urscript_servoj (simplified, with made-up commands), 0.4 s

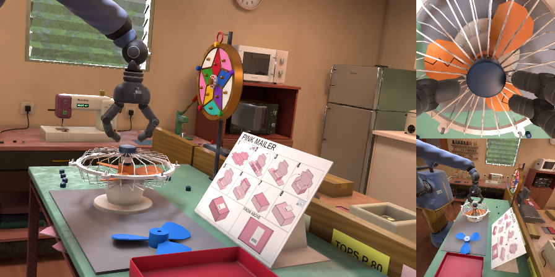R joints 142 24 -126 110 -64 40 -18, 686 -96 1080, 0 0 -100, -99 -14 0, 54, tips 0 -39 163, 15 37 164, -15 38 165. Torso joints 533. Base. Camera 639 -1498 1333, 20 97 -16, 98 -19 10
servoj([2.4779, 0.4153, -2.1922, 1.9193, -1.1155, 0.6945, -0.3127])
rq_move(165)
set_thumb([0.000, -0.039, 0.163])
set_index([0.015, 0.037, 0.164])
set_middle([-0.015, 0.038, 0.165])
set_torso([0.533])
set_base([0.000, 0.000, 0.0000])

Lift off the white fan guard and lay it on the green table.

servoj([2.4533, 0.4188, -2.1927, 1.9311, -1.1055, 0.6642, -0.3007])
set_index([0.015, 0.037, 0.165])
set_base([0.000, 0.000, 0.0006])
